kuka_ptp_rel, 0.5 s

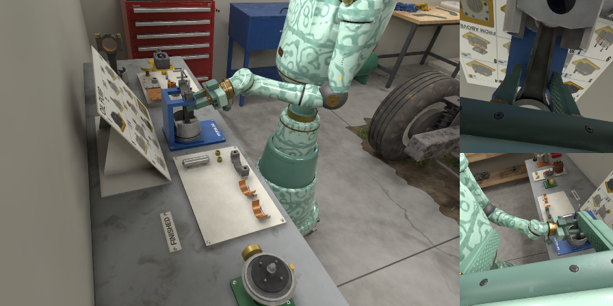R joints 59 42 -43 115 -84 79 -65, 365 -49 450, -17 90 -40, 98 21 6, 110. L joints -5 4 -21 100 -49 -49 80, 484 206 121, 92 28 -27, -29 96 0, 40. Torso joints 513. Base. Camera 460 1061 612, -12 -77 -63, -99 9 8

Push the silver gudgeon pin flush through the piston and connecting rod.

R: PTP_REL {A1 -0.05, A2 0.10, A3 0.08, A4 0.21, A5 0.03, A6 -0.06, A7 0.11}
L: PTP_REL {A1 -2.59, A2 -0.27, A3 -0.45, A4 3.01, A5 -0.62, A6 -0.77, A7 -0.40}
